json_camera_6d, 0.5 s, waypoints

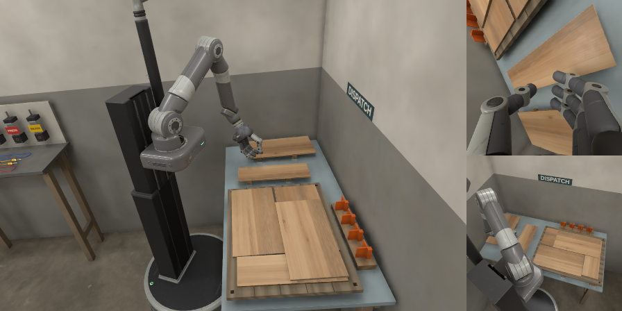R 132 -20 1690, 55 82 15, -64 30 71, 29, tips 0 -27 176, 30 24 178, 0 25 178, -30 24 178. Base. Camera 1041, -9 -84 -53
{"arm": {"position": [0.132, -0.020, 1.690], "rotation": [-0.539, 0.490, -0.685, -0.636, 0.296, 0.712], "gripper": 0.029, "thumb": [0.000, -0.027, 0.176], "index": [0.030, 0.024, 0.178], "middle": [0.000, 0.025, 0.178], "ring": [-0.030, 0.024, 0.178]}, "base": [0.000, 0.000, 0.000]}

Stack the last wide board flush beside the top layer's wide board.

{"arm": {"position": [0.045, -0.101, 1.860], "rotation": [-0.048, 0.539, -0.841, -0.649, 0.623, 0.437], "gripper": 0.029, "thumb": [0.000, -0.027, 0.176], "index": [0.030, 0.025, 0.179], "middle": [0.000, 0.025, 0.177], "ring": [-0.030, 0.025, 0.178]}, "base": [0.000, 0.000, 0.000]}
